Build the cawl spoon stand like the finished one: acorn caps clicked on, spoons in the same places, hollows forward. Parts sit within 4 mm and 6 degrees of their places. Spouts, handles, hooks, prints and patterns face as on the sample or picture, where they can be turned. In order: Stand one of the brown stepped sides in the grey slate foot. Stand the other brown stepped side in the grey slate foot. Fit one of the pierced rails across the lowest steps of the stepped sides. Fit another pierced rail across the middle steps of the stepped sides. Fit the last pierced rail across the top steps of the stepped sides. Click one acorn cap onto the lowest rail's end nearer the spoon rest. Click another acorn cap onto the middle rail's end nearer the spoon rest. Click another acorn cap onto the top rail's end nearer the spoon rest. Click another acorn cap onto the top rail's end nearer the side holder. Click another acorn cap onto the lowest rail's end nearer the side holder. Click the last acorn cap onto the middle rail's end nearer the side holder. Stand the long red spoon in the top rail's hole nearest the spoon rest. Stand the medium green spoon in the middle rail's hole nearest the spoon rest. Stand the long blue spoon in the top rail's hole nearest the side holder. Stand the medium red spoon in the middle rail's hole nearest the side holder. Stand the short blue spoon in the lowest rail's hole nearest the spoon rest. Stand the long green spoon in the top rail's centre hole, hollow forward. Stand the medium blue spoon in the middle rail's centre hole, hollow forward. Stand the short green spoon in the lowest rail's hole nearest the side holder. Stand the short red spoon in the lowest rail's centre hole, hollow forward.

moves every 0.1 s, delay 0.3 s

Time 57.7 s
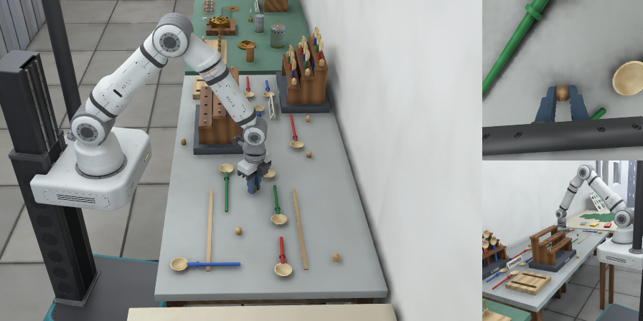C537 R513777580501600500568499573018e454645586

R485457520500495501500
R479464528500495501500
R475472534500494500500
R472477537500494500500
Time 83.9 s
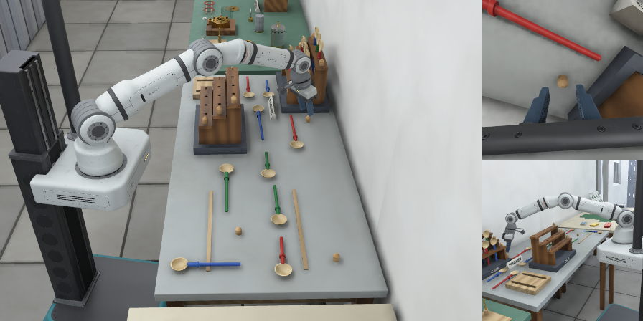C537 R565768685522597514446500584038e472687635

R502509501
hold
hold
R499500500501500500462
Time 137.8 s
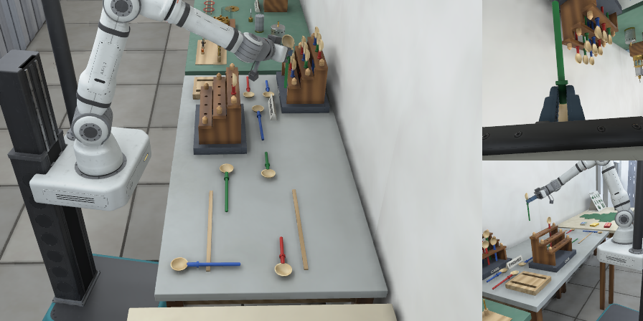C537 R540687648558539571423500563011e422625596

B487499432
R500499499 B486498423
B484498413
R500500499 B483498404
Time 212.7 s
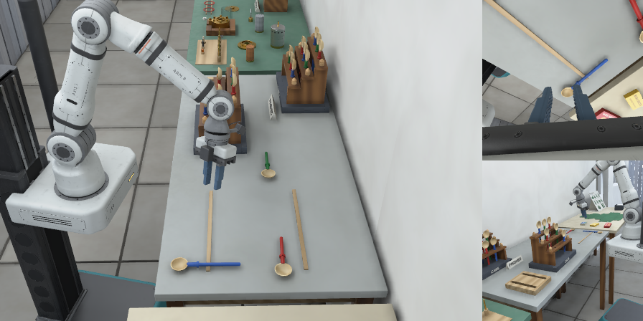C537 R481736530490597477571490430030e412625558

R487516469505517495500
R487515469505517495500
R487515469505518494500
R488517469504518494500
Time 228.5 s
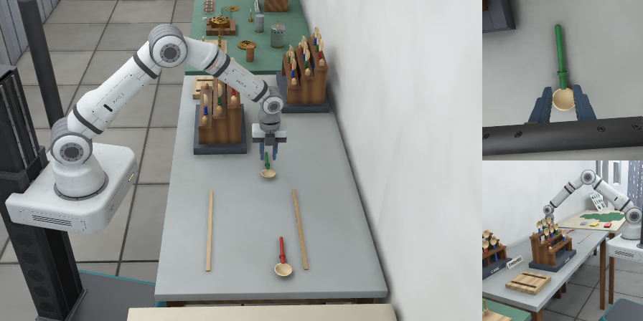C537 R525767609500600505600499502030e452654586

R500509501
hold
hold
R500499500500500500470
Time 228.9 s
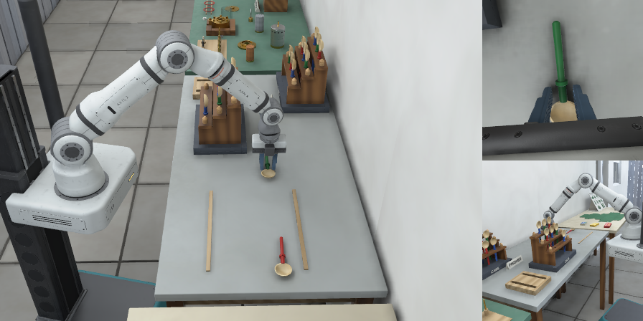C537 R525777609500600505600500502030e455659587

hold
hold
hold
hold
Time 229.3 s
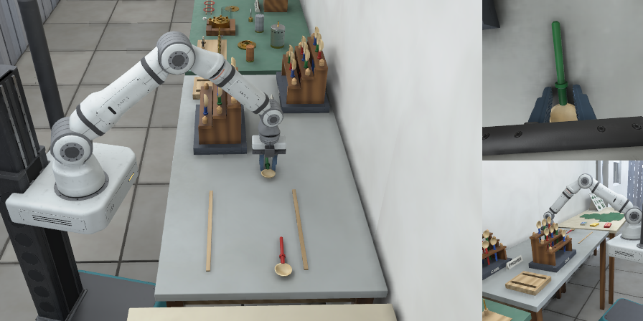C537 R525778609500600505600499502026e456660587

hold
R500498499
R500488499499499500500
R499475499497497500500
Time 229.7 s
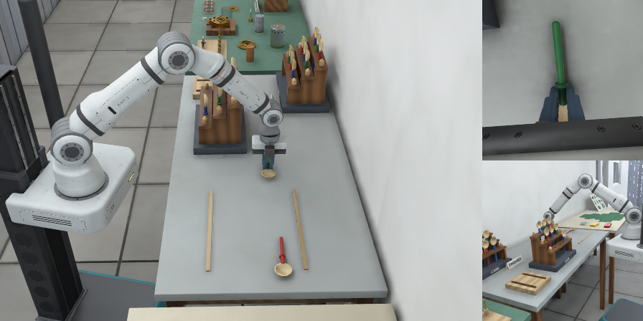C537 R525778609500600505600499502011e456660587

R499462499493492499500
R500453498489488499500
R500449498487487498500
R499448498487487498500
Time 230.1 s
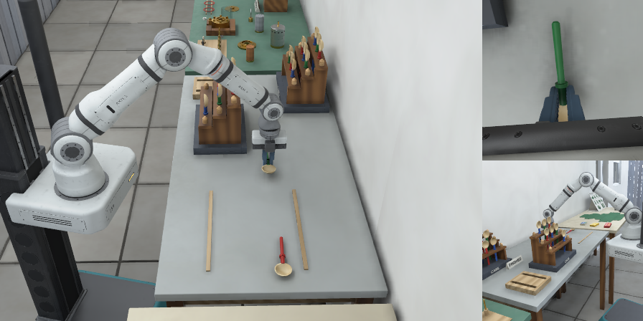C537 R525769609501600500600499508011e452655588

R498448498487486497500
R497448499487486496500
R496449501487487496500
R495449503488487495500
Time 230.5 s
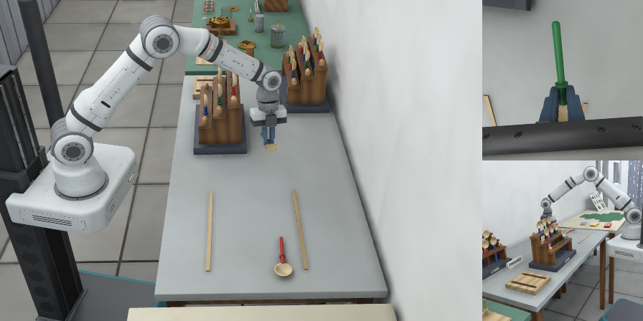C537 R525749608505599484597499525011e445649589

R493449504488486494500
R490450506488486494500
R486452509488487493500
R483455512489487493500
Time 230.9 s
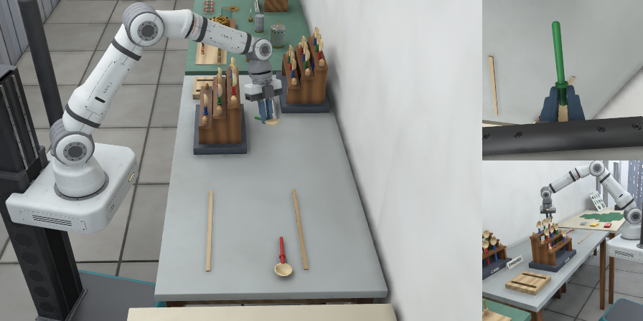C537 R522724609519593467588498547011e431638591

R477460516490486492500
R471468520490486491500
R465480524490487491500
R463489528491487491500
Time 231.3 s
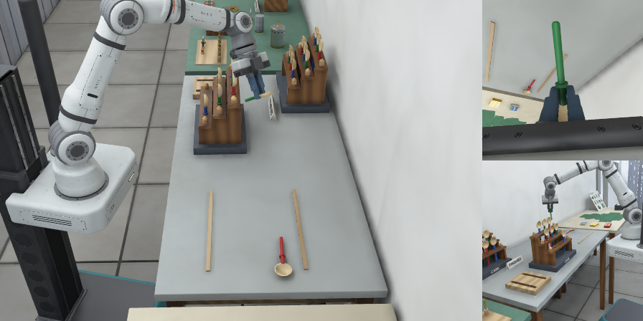C537 R516707613534585459579499562011e421633591

R464493531491486491500
R465494533492486490500
R468495536493487489500
R470494539493487489500
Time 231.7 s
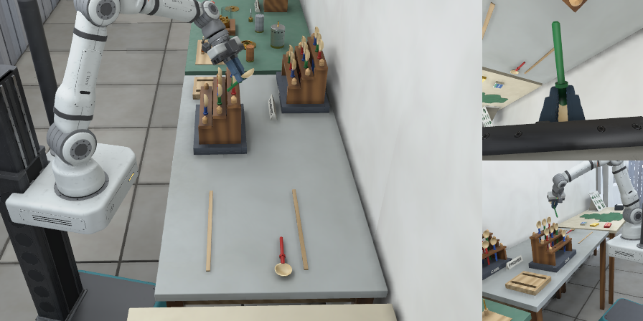C537 R501699624553572456564499577011e406626591

R473494542494486489500
R476494544494486488500
R479494546495486488500
R481495549495486488500
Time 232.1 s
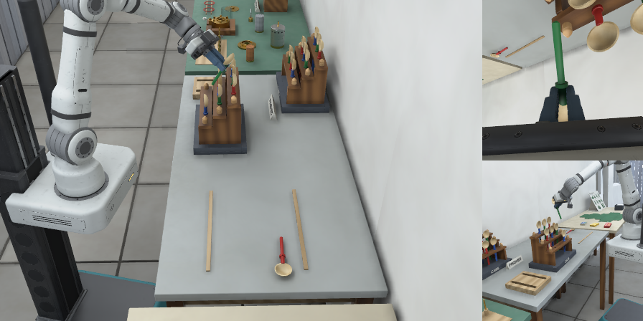C537 R487696640572557462547499588011e397625593

R482497549496486488500
R482500549497486487500
R484509546498486487500
R486520542498486487500
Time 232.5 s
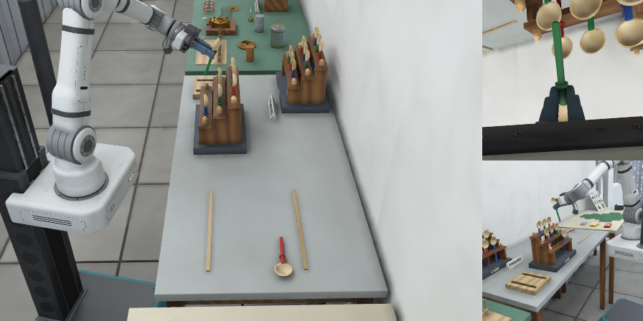C537 R478694661588540474528499596011e393626599

R490533532499486487500
R494540521500487487500
R497536510500490490500
R499527504500493494500
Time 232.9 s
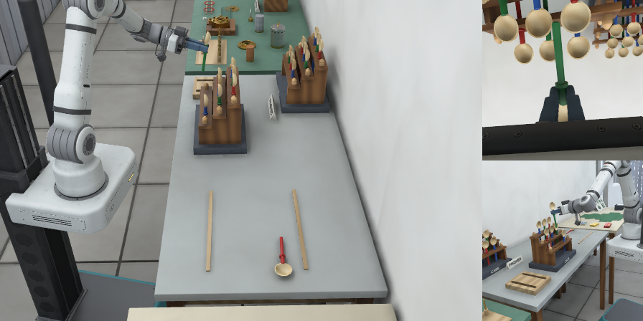C537 R472700680597522492508499600011e392631611

R500515501
hold
R500500499
hold
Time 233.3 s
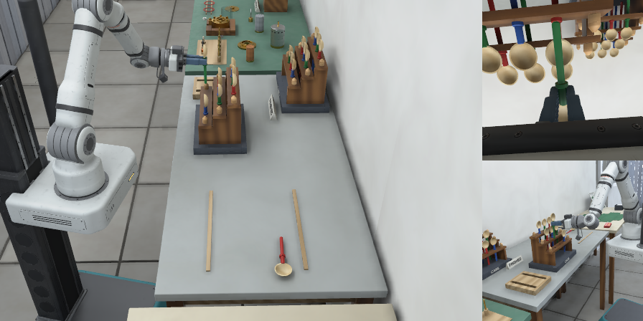C537 R470714684599509505495499600011e394637622

hold
hold
R500509500
R500518500
R500522501
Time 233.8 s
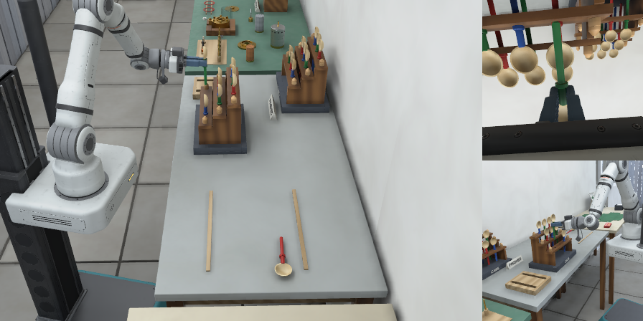C537 R470714684599509505495499600011e395638623

R500521500
R500517499
R500513500
R500510500
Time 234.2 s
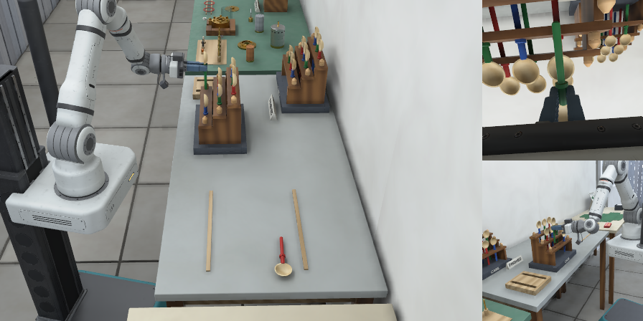C537 R470720684599509505495499600011e396641626

R500511500
R500521500
R500531500
R500535500
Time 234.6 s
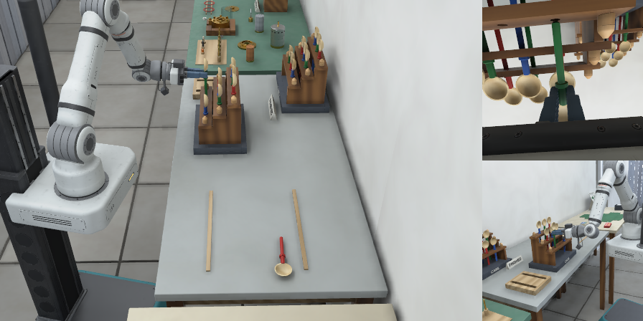C537 R470726684599509505495499600011e397644630

R500533500
R500524500
R500514500
hold
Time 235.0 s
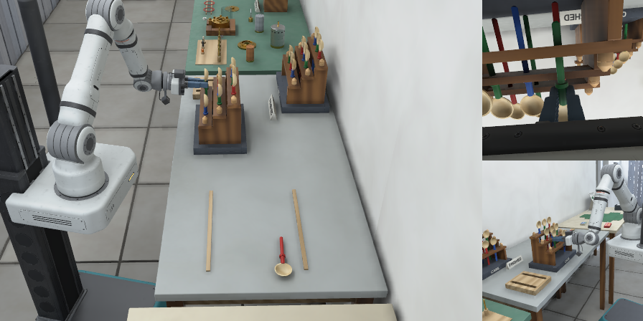C537 R470738684599509505495499600011e399652637

R500501500
R500500500
hold
R500500500500500500512
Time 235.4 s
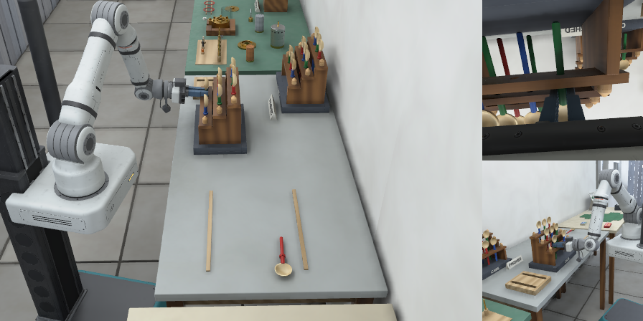C537 R470745684599509505495499600011e400656641

hold
hold
hold
R498500499
R487499499
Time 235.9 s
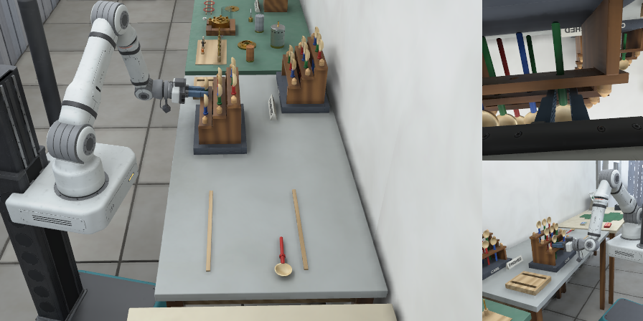C537 R470745684599509505495499600023e400657641

R476495498
R474482493
R480470486
R494464475
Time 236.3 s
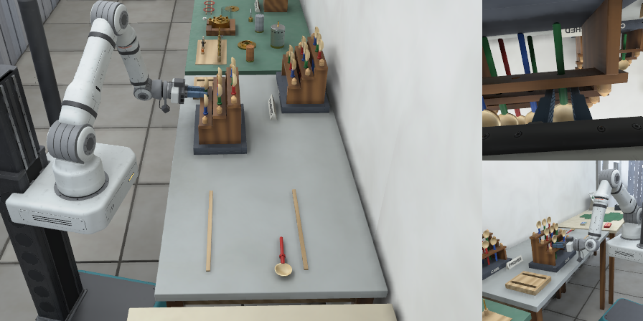C537 R468745684599509505495499600023e399656641

R506463466500500500507
R513469458
R514476452500501500500
R513484449500505505500
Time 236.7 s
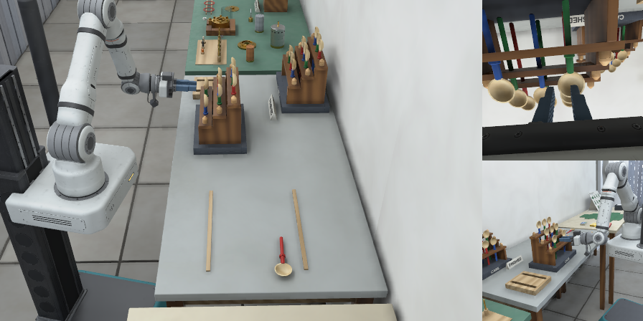C537 R460734678599509505495499600023e393646633

R513490446500510510500
R512494444500513513500
R512497444501513514500
R512498445502513515500
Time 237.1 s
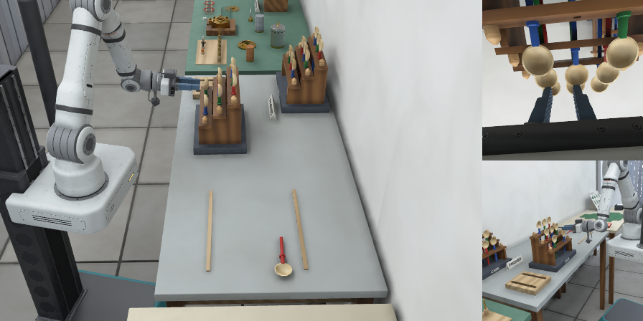C537 R466723655599514501499499600030e394631611

R511498445502513515500
R510498445503513514500
R510498445504513514500
R511498445504513514500
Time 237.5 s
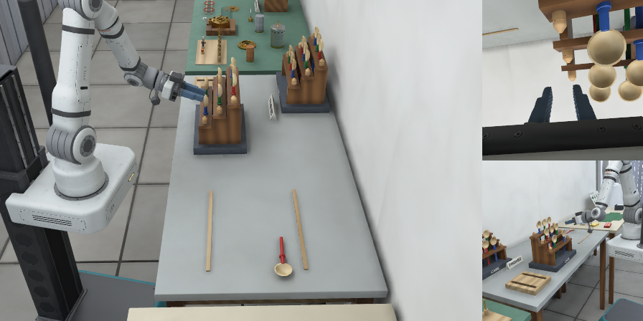C537 R471722634594532486515499599030e393625597

R511498445505513514500
R511499447505513513500
R512499448506513513500
R514501448507513513500
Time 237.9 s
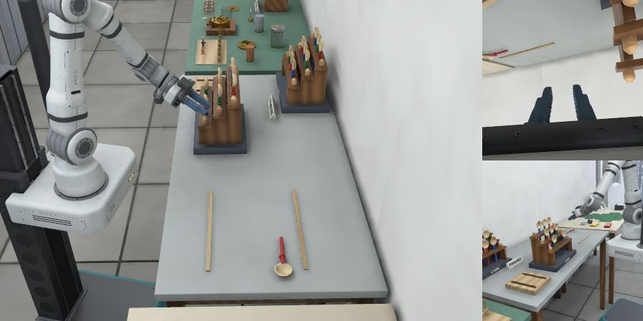C537 R476721607579554470536499593030e388620577

R516502449507513512500
R517503450507513512500
R518505451508513512500
R520506452509513511500
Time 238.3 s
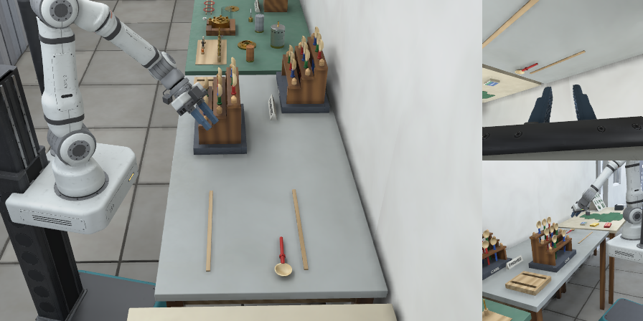C537 R481721587563569464551498586030e385619571

R522507453509513511500
R523508454510513510500
R524509455510513510500
R524509456510513509500
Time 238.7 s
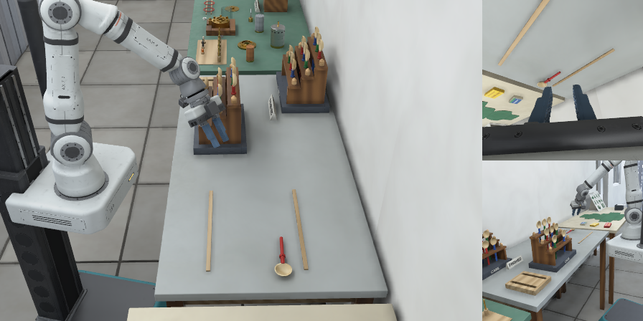C537 R489723566543583464567498575030e390620569

R525510457511513509500
R525509457512512508500
R526509457512512507500
R526508457512513507500
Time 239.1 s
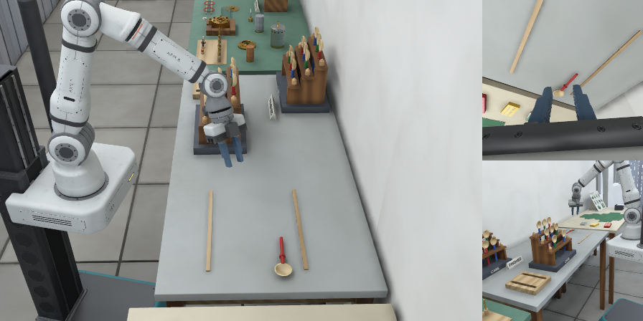C537 R499726546523593471580499560030e406623565

R526508458512513506500
R526509458513512505500
R526509458513512505500
R527512458513513504500
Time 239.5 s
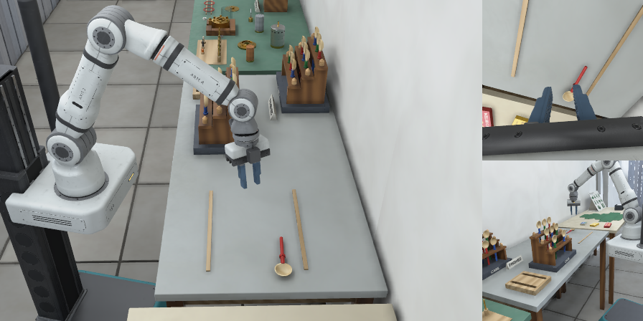C537 R512731525506599488591499542030e429634552

R527518461513513503500
R523528467514513503500
R520537474514513502500
R515545484514512501500
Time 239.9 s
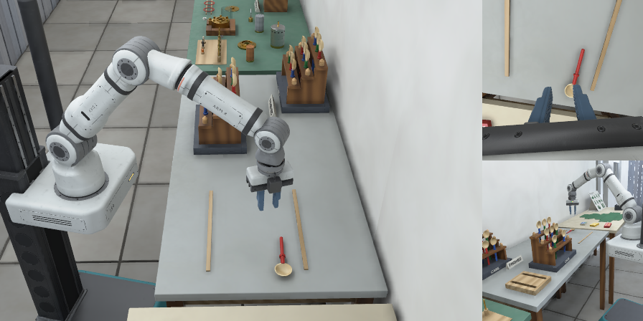C537 R522735509499600505597499526030e441646540

R509547493513511501500
R504541499509509500500
R501530502505506500500
R500515503
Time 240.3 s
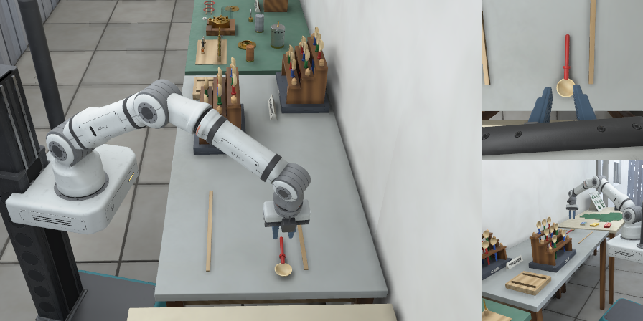C537 R530753498499596529600500506030e454671523

R500504501
R500500500
hold
R500501501
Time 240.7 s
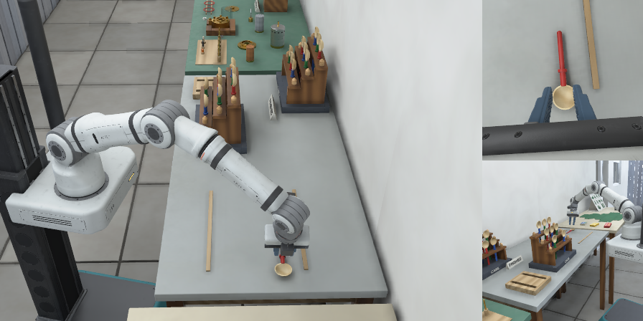C537 R531763498501593536600500498030e456675521

R500509504
R500518507
R500525509
R500526509
R499521508
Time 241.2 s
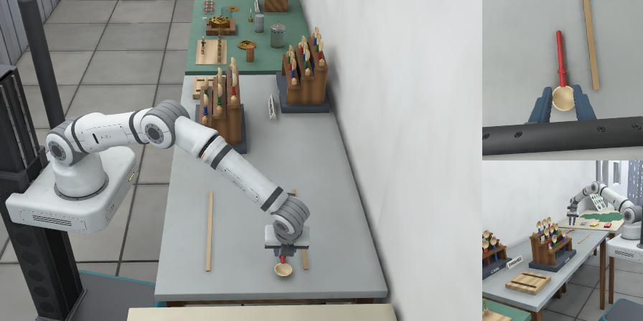C537 R531766499501594535600500498030e456676521

R499516507
R500508504
hold
hold
